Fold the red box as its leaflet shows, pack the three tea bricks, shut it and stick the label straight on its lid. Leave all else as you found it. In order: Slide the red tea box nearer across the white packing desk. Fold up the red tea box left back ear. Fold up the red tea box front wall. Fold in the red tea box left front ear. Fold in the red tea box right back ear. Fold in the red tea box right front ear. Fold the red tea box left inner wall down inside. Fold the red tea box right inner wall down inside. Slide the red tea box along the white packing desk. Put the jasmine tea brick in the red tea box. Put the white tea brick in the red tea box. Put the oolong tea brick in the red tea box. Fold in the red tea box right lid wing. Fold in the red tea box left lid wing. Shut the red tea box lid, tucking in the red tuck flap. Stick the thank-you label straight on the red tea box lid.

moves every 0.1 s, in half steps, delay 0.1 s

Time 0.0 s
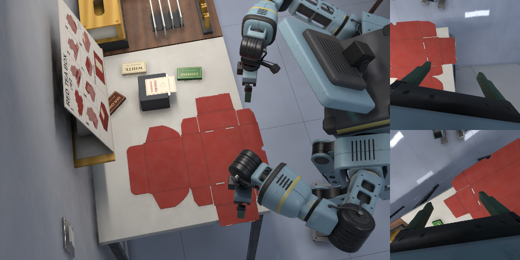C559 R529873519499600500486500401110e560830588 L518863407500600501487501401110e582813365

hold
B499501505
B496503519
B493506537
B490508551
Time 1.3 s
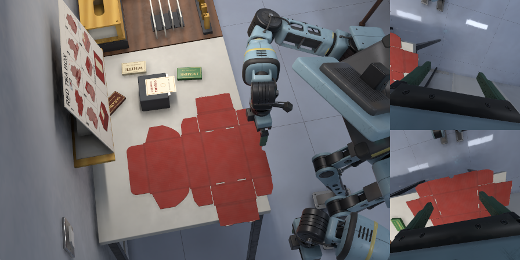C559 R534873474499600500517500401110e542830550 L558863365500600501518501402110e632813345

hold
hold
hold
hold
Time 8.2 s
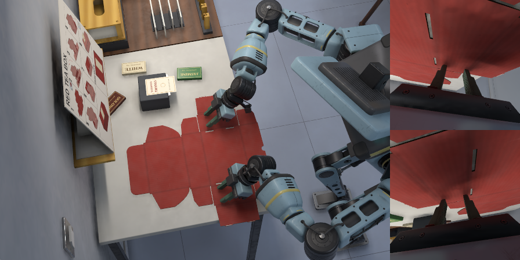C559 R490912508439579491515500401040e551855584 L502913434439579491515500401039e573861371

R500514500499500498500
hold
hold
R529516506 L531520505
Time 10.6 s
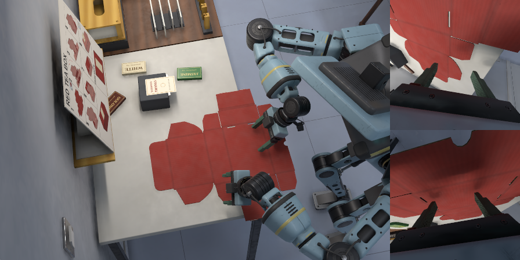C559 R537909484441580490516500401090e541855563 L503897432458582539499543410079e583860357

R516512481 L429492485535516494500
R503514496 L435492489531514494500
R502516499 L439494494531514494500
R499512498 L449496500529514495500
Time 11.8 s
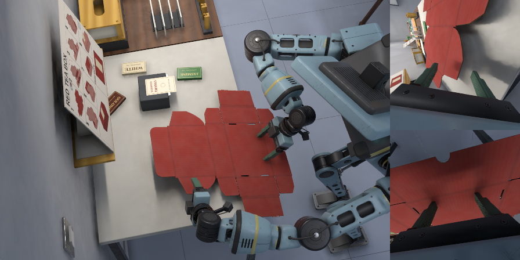C559 R540915479442581490516500401090e539860553 L479894430477557579488579440079e568868381

hold
L503494521499500503500
L508490540500502504500
L505494542
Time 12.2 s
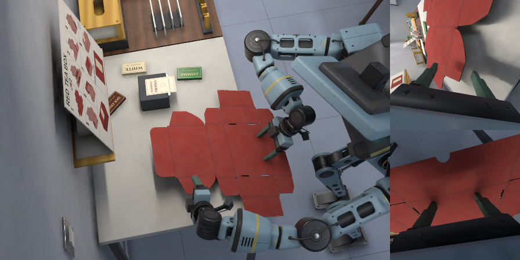C559 R540915479442581490516500401090e539860553 L479893433477557579487579440079e568868380

L497498535
R498502501 L495498522
hold
L500500500
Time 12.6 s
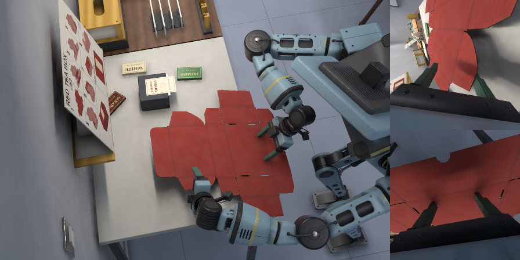C559 R540915479442581490516500401090e539860553 L479892439477556579486579440079e568869382

L500502500500500500460
L500502500500500500460
L500500500500500500460
R500500500 L500500500500500500460
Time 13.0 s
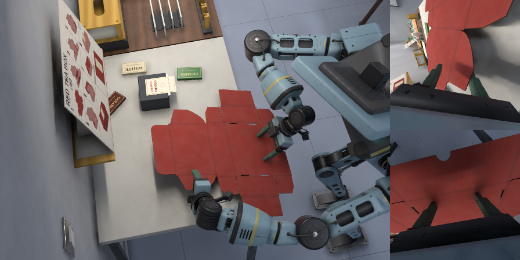C559 R540915479442581491516500401090e539860553 L479892439477556579486579440053e568869382

L500500500500500500460
L500500500500500500469
hold
hold
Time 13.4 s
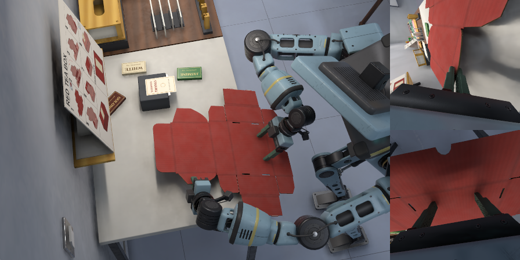C559 R540915479442581490516500401090e539860553 L479892439477556580486579440003e568869382

hold
hold
R469478495499500512500 L499500498498500501500
R435458489496500524500 L498500496
R420466485494500529500 L494498487500498496500
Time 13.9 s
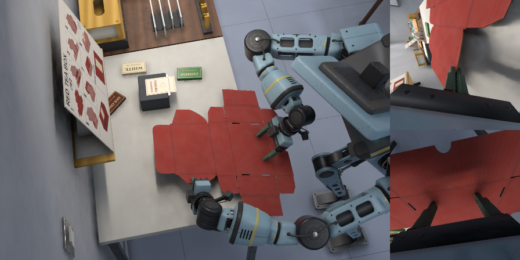C559 R538913479439579490516500401090e539858553 L479892439476556579486579440002e568869382

R422488486493500528500 L489496481501498493500
R452510492497500517500 L496494487497498508500
R484524499 L507496497494498525500e526514448
R499528498 L517496498494500529500
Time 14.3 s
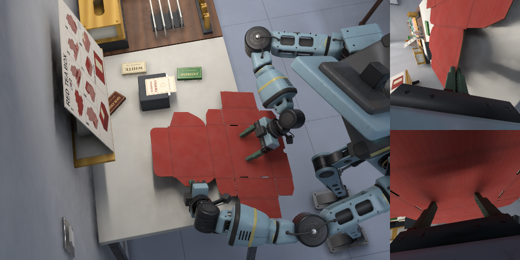C559 R523910477426566488516500401090e539857555 L477892437475556579486578440002e568868382

R500532500 L521494501495502531500
L533476504498510538500
L549454505500516547500
L559448507500522551500
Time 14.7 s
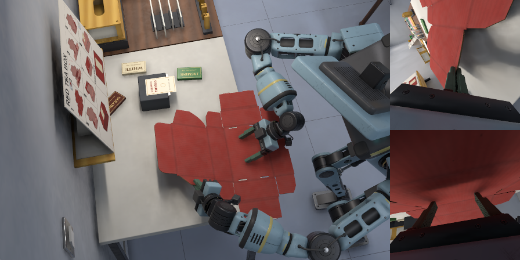C559 R523912476424564487517500401090e539859554 L481891437462552577469571437002e576874369

R504520503 L564456509501526553500
L565466511501532553500e540536472
L568476512500540551500e531536485
L569484514496544551500
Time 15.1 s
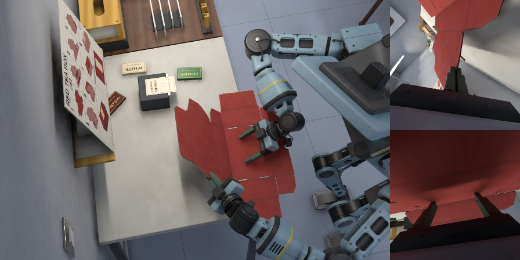C559 R523912476424564487516500401090e539859554 L493880437455533583435552445002e587881359

L568492516494546552500
L567498519490550554500
L569504523488550553500
L568510525483546553500
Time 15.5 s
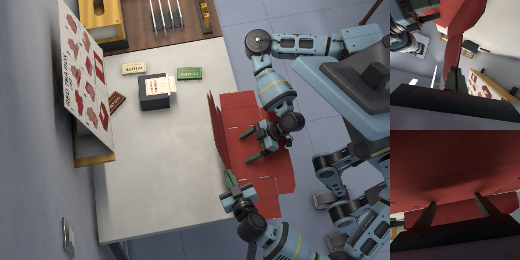C559 R523912476424564487516500401090e539859554 L509874438474516595405512472002e592890359

L566516526480542552500e498504505
L566524526476542551500e498498501
L563530525471538551500e497496499
L560536524469534550500e500496496
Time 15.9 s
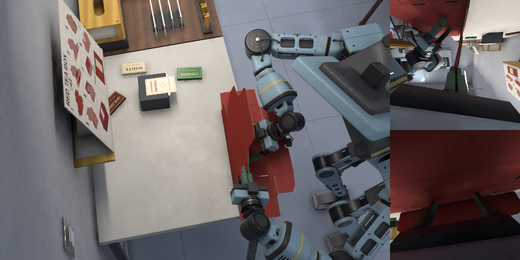C559 R523912476424564487516500401090e539859554 L524875441496520598405469502002e593892360

L556540524468530549500e502494495
L542540522472524538500e502494495
L524532517480514523500
L497516508495502498500
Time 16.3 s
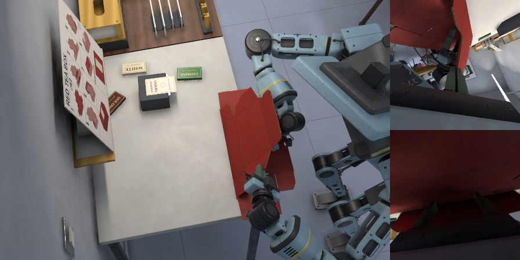C559 R523912476424564487516500401090e539859554 L536880444504538592425440528003e594891358

L468498498512490470500
L438486490522478449500
L418482486527470436500
L410490483524466431500e479494517
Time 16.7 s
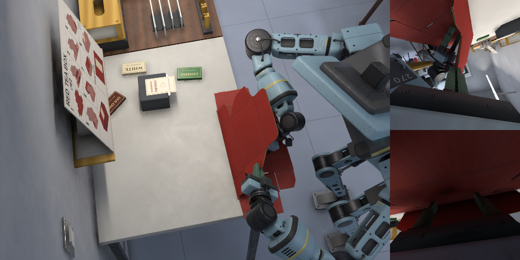C559 R523912476424564487516500401090e539859554 L533878444504533594417449522003e593892360

L410498483521462428528e481488511
L411508485515460429500e482486509
L415514485510462433500e480484510
L425512487507468441500e477478509
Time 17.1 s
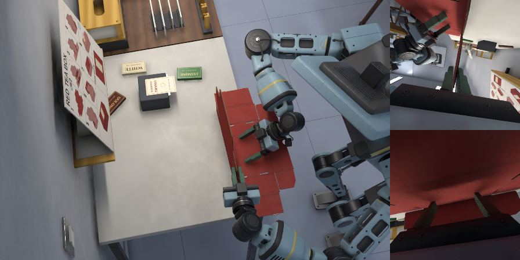C559 R523912476424564488516500401090e539859554 L513875440489518598401503488018e588889362

L438516487504474449500e479476508
L457516476501478460500
L472512460496480469500
L488508448491476477500
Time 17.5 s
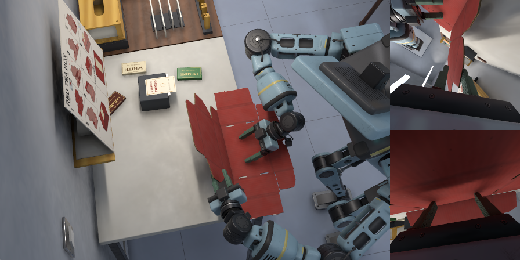C559 R523912476424564487516500401090e539859554 L500878437477522595414540470031e585885363

L502504448489474486500
L503500465490482494500
hold
L498504501500500500500
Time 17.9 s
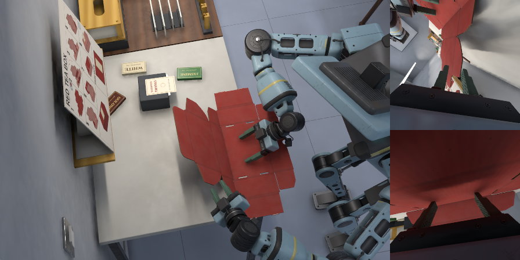C559 R523912476424564487516500401090e539859554 L499879427465532588425547453030e590881356

hold
L499504498499498498470
L497516490492492484500
L498532483486484467500
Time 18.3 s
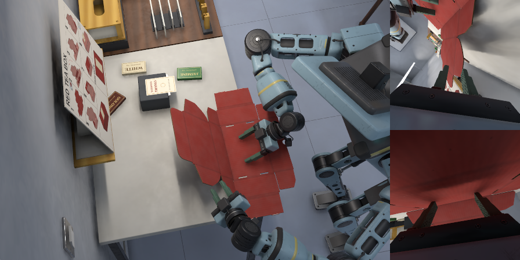C559 R523912476424564487516500401090e539859554 L499879427464532588426547452025e590881356

L498552492482474458500e498464487
L496570506481470456500e493466495
L496578515479466457500
L500580522479462457500
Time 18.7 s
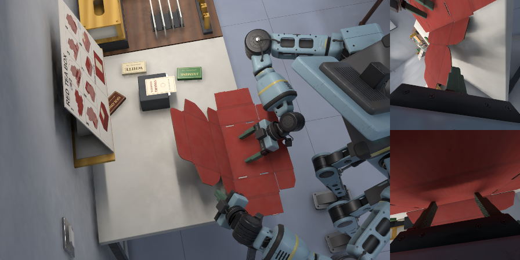C559 R523912476424564488516500401090e539859554 L499890426463553576451558435000e590874354

L504578527479458461500
L505572529482460467500
L502544519488474479500
L506514508
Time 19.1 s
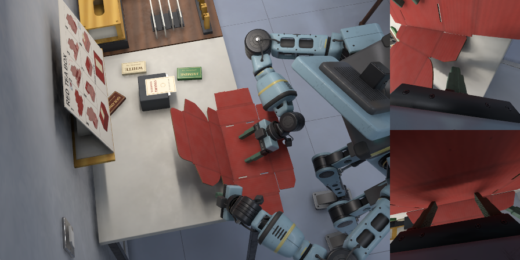C559 R523912476424564487516500401090e539859554 L500907431462575555490555417000e585871358

L543492511
L578484520
L577482527e528486471
L557486535
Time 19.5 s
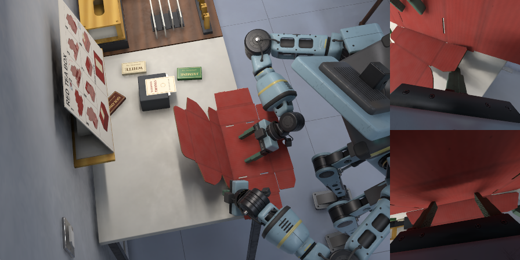C559 R523912476424564487516500401090e539859554 L506906433461577551495554416000e588870354

L536486547
L528490553
L518498560
L507502561
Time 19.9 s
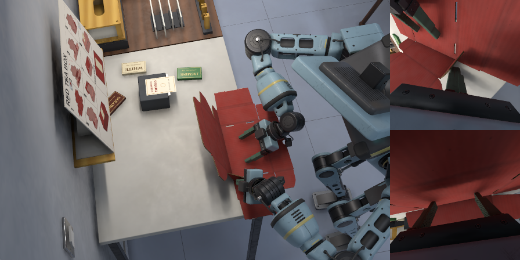C559 R523912476424564487516500401090e539859554 L519903443462577551495554416000e588868354

L492508557
L481512553e464500540
L473520546
L466524536
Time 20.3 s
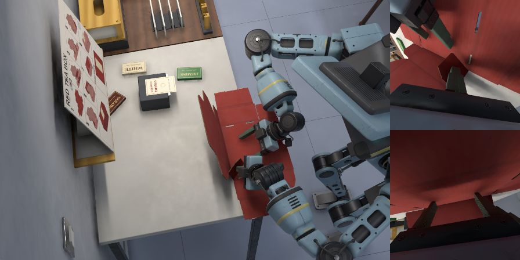C559 R523912476424564488516500401090e539859554 L519904454463577551495554416000e580869362

L473522522
L485510505
L507490477
R502518504502500490490 L529472450
